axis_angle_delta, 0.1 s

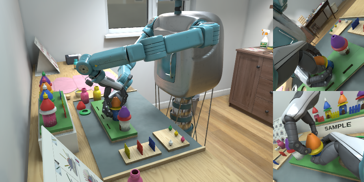R 495 176 63, 2 87 -50, 100 -2 0, 37, tips 16 19 124, 21 70 124, 5 72 124. L 495 182 109, -5 -1 -100, 99 -13 -5, 36, tips 15 -22 124, 23 -70 125, 4 -76 126. Base. Camera 753 1012 520, -37 -85 -37, -92 40 -1

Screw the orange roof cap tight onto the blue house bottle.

right position: 0.0 0.2 -0.3; rotation: -0.15 -0.09 0.98 0.9; gripper: 2.2; thumb: -0.4 3.4 -1.0; index: 0.0 -1.7 -0.4; middle: 0.0 -0.8 -0.2
left position: -0.1 -0.1 -0.1; rotation: 0.11 0.19 -0.98 1.1; gripper: 2.1; thumb: -0.9 -2.6 -0.8; index: -0.2 1.3 -0.4; middle: 0.1 1.3 -0.3
